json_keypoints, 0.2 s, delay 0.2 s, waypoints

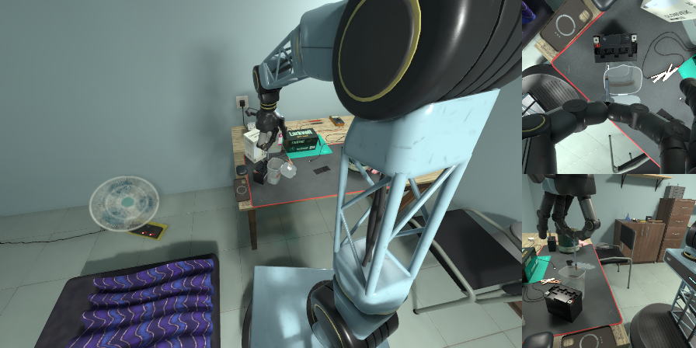R 623 191 1010, 2 -5 -100, 86 -51 4, 0, tips 0 -13 158, 30 94 176, 0 7 160, -30 95 176. Base. Head 2 48. Camera 19 206 1496, 67 2 -74, 3 -100 0
{"arm": {"points": [621.1, 196.7, 1129.4, 614.7, 195.6, 1009.2, 631.9, 185.5, 1010.0], "thumb": [0.0, -12.7, 157.8], "index": [30.3, 94.4, 176.0], "middle": [0.0, 6.5, 159.7], "ring": [-30.3, 94.8, 176.3]}, "base": [0.0, 0.0, 0.000], "head": [0.034, 0.839]}

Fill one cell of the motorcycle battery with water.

{"arm": {"points": [628.5, 188.4, 1130.0, 621.8, 189.7, 1009.7, 635.5, 174.2, 1010.6], "thumb": [0.0, -8.9, 154.7], "index": [30.3, 95.2, 176.1], "middle": [0.0, -0.5, 155.6], "ring": [-30.3, 94.7, 176.3]}, "base": [-0.1, 0.0, 0.000], "head": [0.035, 0.839]}
